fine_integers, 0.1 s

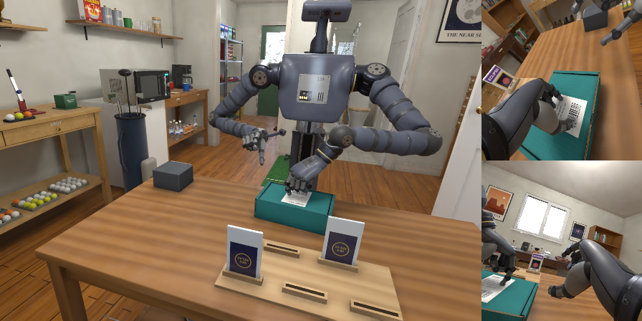R 401 -152 170, 83 26 -49, 55 -21 81, 47, tips 15 4 124, 15 89 126, 7 43 74, -10 40 66, -21 39 59. L 467 1 86, -16 -7 -98, -56 83 4, 28, tips 14 -17 124, 15 -76 125, 6 -43 74, -10 -40 66, -21 -39 60. Base. Camera 1274 31 477, -90 -26 -35, -29 96 3
40059,-15219,17050,17514,16326,12571,4728,1511,405,12418,1524,8921,12566,665,4343,7372,-967,3987,6568,-2095,3931,5911,46671,135,8579,8737,-28316,221,2750,1443,-1732,12432,1476,-7627,12514,599,-4338,7392,-1001,-3983,6578,-2123,-3924,5951,0,0,0

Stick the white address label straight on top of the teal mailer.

40073,-15222,16988,17512,16299,12548,4727,1507,416,12420,1529,8976,12558,664,4340,7377,-969,3985,6495,-2071,3925,5917,46678,130,7669,8723,-28309,224,2689,1431,-1781,12421,1465,-7590,12513,594,-4342,7362,-1005,-3976,6572,-2174,-3913,5954,4,0,0
